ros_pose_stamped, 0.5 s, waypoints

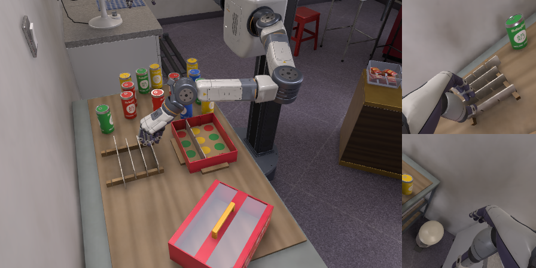R 479 -288 1134, 0 0 -100, 100 0 0, 96, tips 15 -12 123, 21 106 124, 4 106 125, -13 107 122, -28 104 102. L 625 460 931, 8 -1 -100, -100 2 -8, 13, tips 15 -33 125, 23 -61 125, 7 -61 125, -10 -40 66, -21 -39 59. Camera 736 1254 1649, -26 -71 -66, -94 34 0
right_pose: {position: {x: 0.4792, y: -0.2878, z: 1.1339}, orientation: {x: 0.707, y: 0.707, z: 0.000, w: 0.000}}
right_gripper: {position: 0.0960}
right_thumb: {thumb_x: 0.0149, thumb_y: -0.0120, thumb_z: 0.1231}
right_index: {index_x: 0.0211, index_y: 0.1056, index_z: 0.1242}
right_middle: {middle_x: 0.0039, middle_y: 0.1063, middle_z: 0.1253}
right_ring: {ring_x: -0.0125, ring_y: 0.1067, ring_z: 0.1216}
right_little: {little_x: -0.0281, little_y: 0.1044, little_z: 0.1022}
left_pose: {position: {x: 0.6248, y: 0.4600, z: 0.9313}, orientation: {x: -0.701, y: 0.712, z: -0.031, w: 0.027}}
left_gripper: {position: 0.0131}
left_thumb: {thumb_x: 0.0150, thumb_y: -0.0326, thumb_z: 0.1245}
left_index: {index_x: 0.0235, index_y: -0.0605, index_z: 0.1251}
left_middle: {middle_x: 0.0067, middle_y: -0.0610, middle_z: 0.1255}
left_ring: {ring_x: -0.0102, ring_y: -0.0402, ring_z: 0.0656}
left_little: {little_x: -0.0212, little_y: -0.0393, little_z: 0.0592}

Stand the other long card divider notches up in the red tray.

right_pose: {position: {x: 0.4798, y: -0.2879, z: 1.1332}, orientation: {x: 0.707, y: 0.707, z: 0.000, w: 0.000}}
left_pose: {position: {x: 0.7473, y: 0.4594, z: 0.9092}, orientation: {x: -0.703, y: 0.710, z: -0.030, w: 0.027}}
left_gripper: {position: 0.0130}
left_thumb: {thumb_x: 0.0150, thumb_y: -0.0327, thumb_z: 0.1245}
left_index: {index_x: 0.0235, index_y: -0.0602, index_z: 0.1251}
left_ring: {ring_x: -0.0102, ring_y: -0.0403, ring_z: 0.0654}
left_little: {little_x: -0.0216, little_y: -0.0394, little_z: 0.0587}
